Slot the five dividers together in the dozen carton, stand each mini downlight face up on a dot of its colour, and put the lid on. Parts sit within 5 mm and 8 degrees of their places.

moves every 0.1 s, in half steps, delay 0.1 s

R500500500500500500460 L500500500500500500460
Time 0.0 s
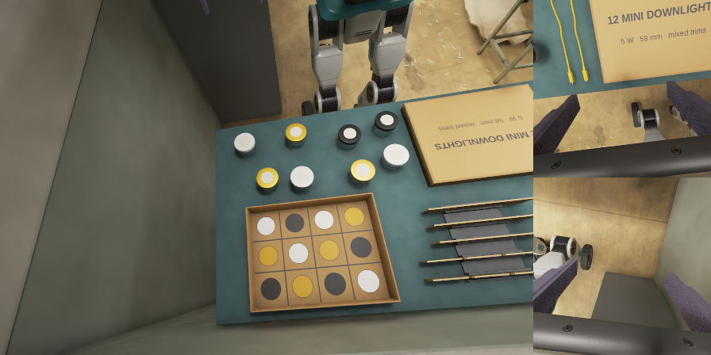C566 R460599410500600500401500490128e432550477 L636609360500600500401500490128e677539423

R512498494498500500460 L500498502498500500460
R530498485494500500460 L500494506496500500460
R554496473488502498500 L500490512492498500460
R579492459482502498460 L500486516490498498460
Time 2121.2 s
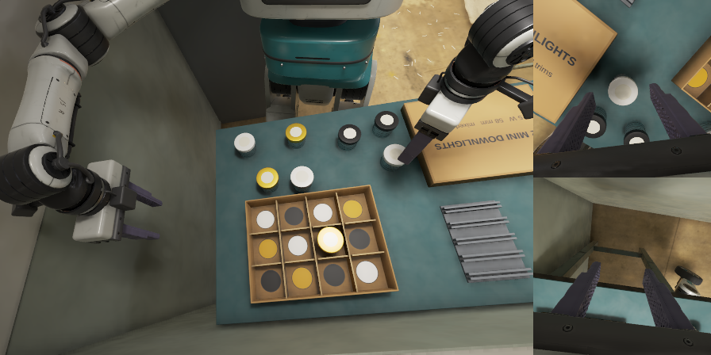C566 R416625279500600500491500600063e398566351 L560625315500600499436499423080e632549335

L526426480e508482520
L518446486
L512464490
L506482494
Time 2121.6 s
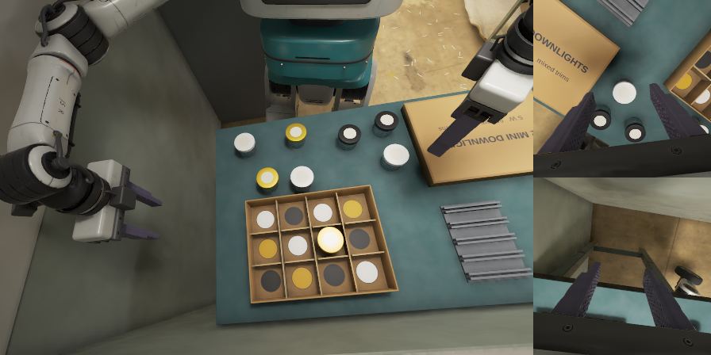C566 R416625279500600500491500600063e398566352 L566608311500600500436500423080e635547340

hold
hold
hold
L494516506
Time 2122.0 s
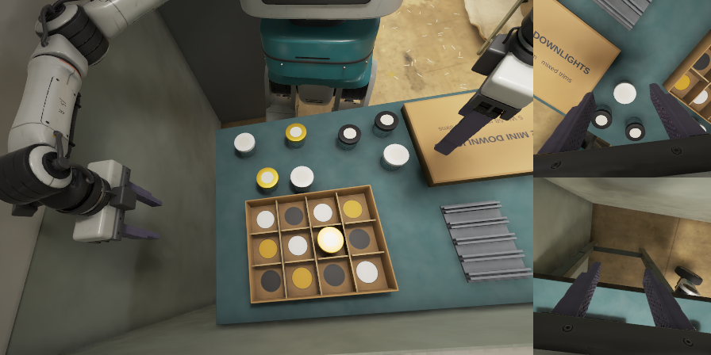C566 R416625279500600500491500600063e398566352 L566606310500600500436500423080e635546340

L486534512
L478554518
L470570523
L466584527e482504472
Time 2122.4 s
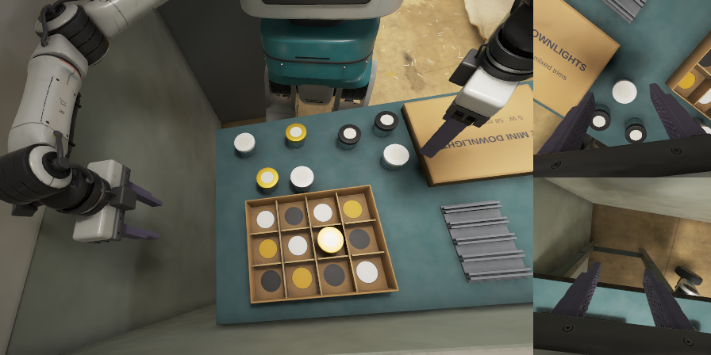C566 R416625279500600500491500600063e398566352 L563615313501600500436500423080e634547338

L464590529e475506464
L470584525e475510464
L480574518e479514470
L488556510
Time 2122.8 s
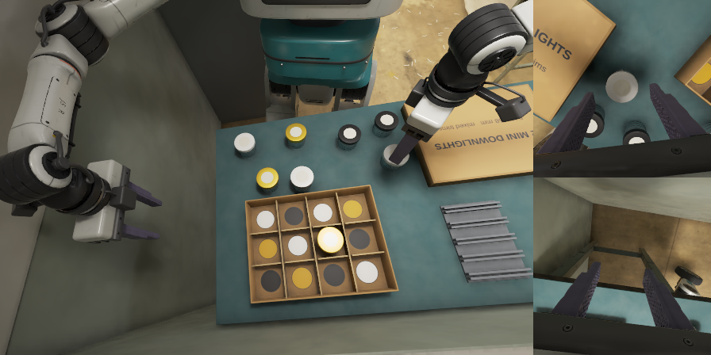C566 R416625279500600500491500600063e398566352 L556633319501600500436500423080e628548330

L494540506
L498520502500500502500
hold
hold
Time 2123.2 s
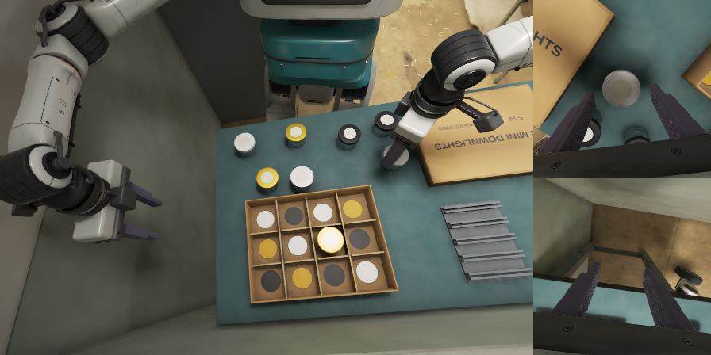C566 R416625279500600500491500600063e398566352 L555641320500600500436500423080e626551327

hold
L504484496
L510468490
L518448484
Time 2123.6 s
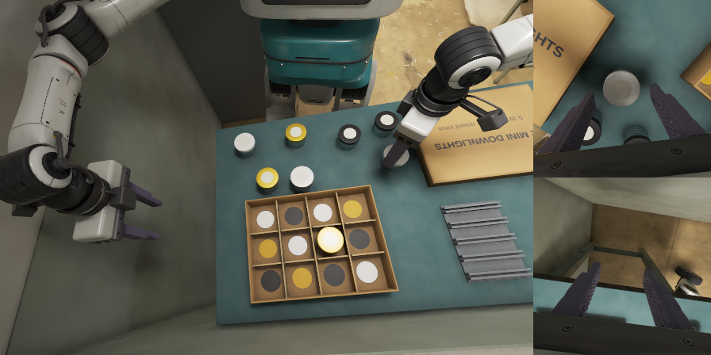C566 R416625279500600500491500600063e398566352 L555638319500600500436500423080e627551328

L524430480
L530414477e523484538
L532406475e521482536
L530410475e514486528
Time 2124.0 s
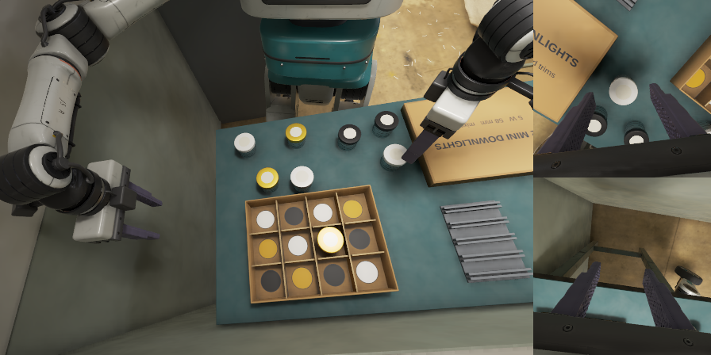C566 R416625279500600500491500600063e398566352 L561622315499600500436499423080e632549335

L526424480
L518446484
L512464488
L506482494
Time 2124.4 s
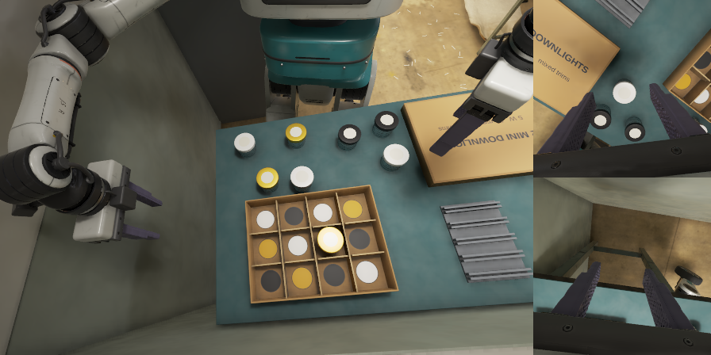C566 R416625279500600500491500600063e398566352 L566607311499600500436500423080e635547340

hold
hold
hold
L494516506
L486534512
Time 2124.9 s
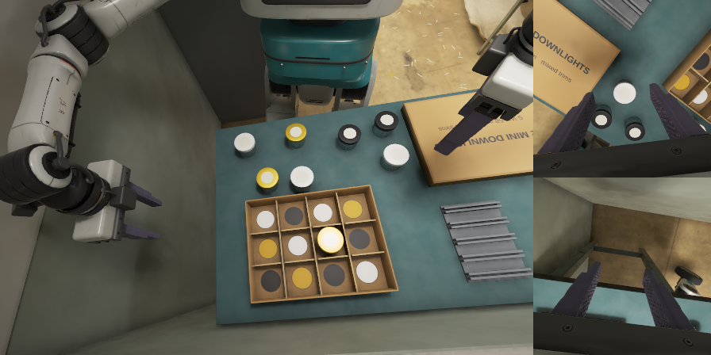C566 R416625279500600500491500600063e398566352 L566606310500600500436500423080e635546340

L478554518
L470570525e488502480
L466584529e482502472
L467592531e475508464
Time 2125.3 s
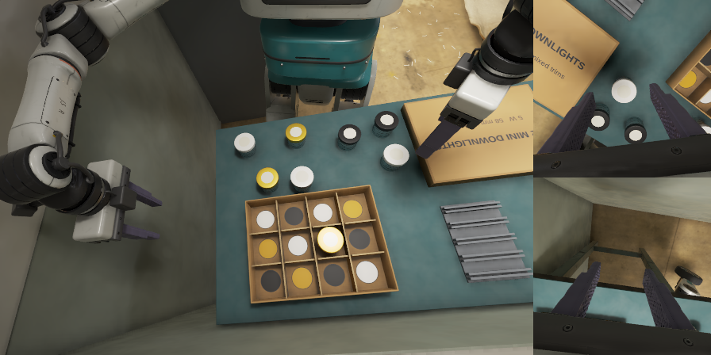C566 R416625279500600500491500600063e398566352 L562617314500600500436500423080e633547337

L472586524e473512464
L478574516
L488556510
L494538506
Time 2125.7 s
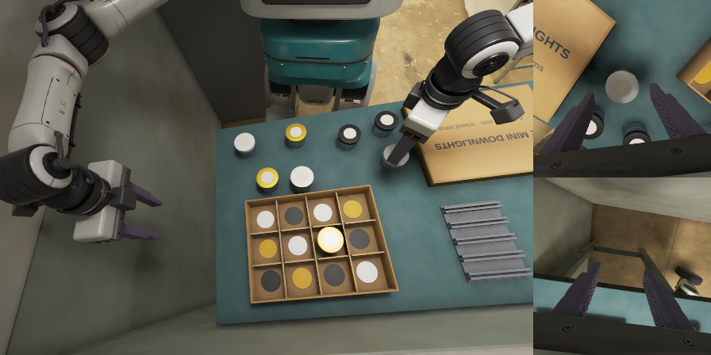C566 R416625279500600500491500600063e398566351 L556636319500600500436500423080e627549329

L498520502
hold
hold
hold
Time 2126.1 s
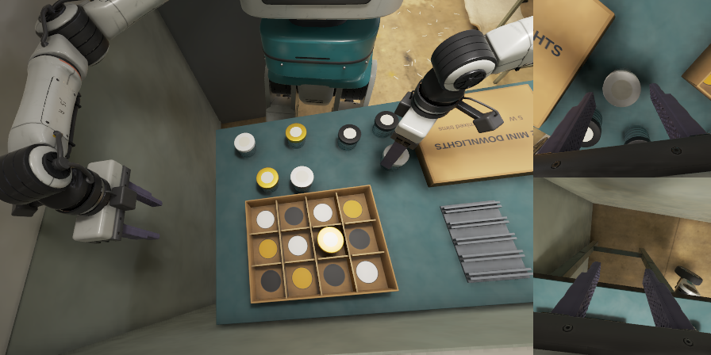C566 R416625279500600500491500600063e398566352 L555641320500600500436500423080e626551327

hold
L504484496
L510466490
L518446484
L524430480
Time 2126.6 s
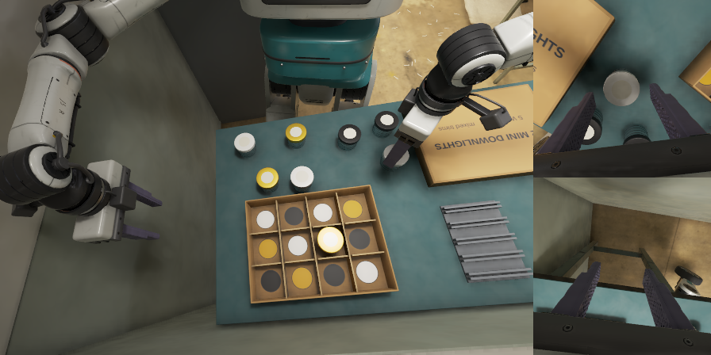C566 R416625279500600500491500600063e398566352 L556637319500600500436500423080e628550329

L530414477e525482540
L532406475
L530412475
L526426478
